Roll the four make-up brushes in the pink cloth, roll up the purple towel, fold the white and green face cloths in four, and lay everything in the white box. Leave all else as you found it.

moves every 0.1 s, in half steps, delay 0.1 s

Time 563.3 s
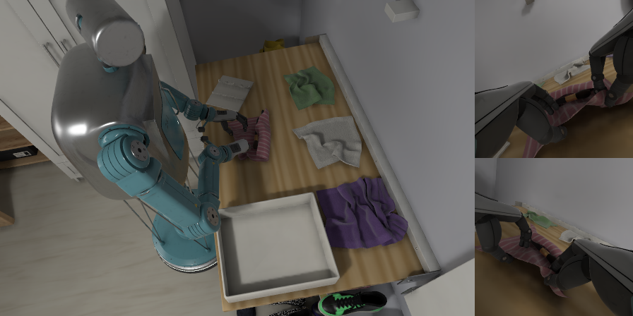C557 R479781440505591541594481530000t514538625i521548625m505550624e453726341 L477781466542589480411536473035t513479624i521429625m504429625e377725507

L496500518504500501500t502499500
L496500518504500501500t502498500
L496500518504500501500
L497498516504500501500
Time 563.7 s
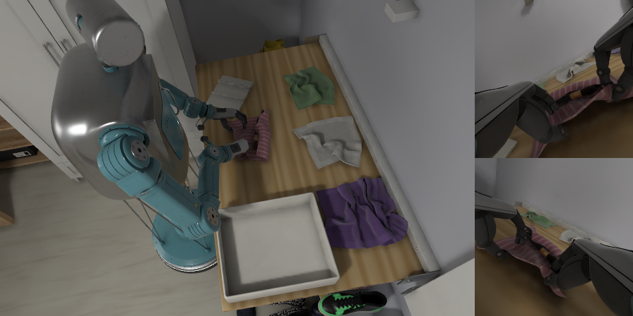C557 R479781440505591541594481530000t514538625i521548625m505550624e453726341 L477781470541589483411537474034t515478624i521429625m504429625e376724509

L497498516505500502500
L497500516507500502500
L497500516e502492512
L495500517504500501500e500492513
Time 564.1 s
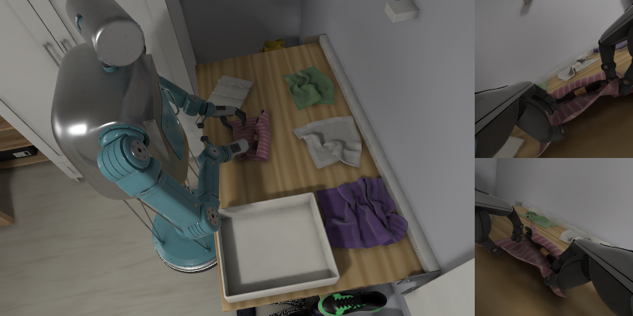C557 R480781440505591541594481530000t514538625i521548625m505550624e453726341 L476781474541590486410537476034t515478624i521429625m504429625e376723512

L495498517506500500500e500492513
L497500514e499496509
L499500509503500501500e499498504
Le501498502
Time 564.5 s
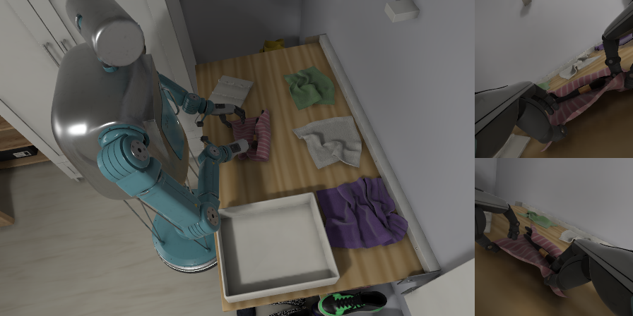C557 R479781440505591541594481530000t514538625i521548625m505550624e453726341 L475781476540591489410537477034t515478624i521429625m504429625e376722514

hold
hold
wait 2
L498500501502498499500t501499500
Lt501494500i500503500m500502500
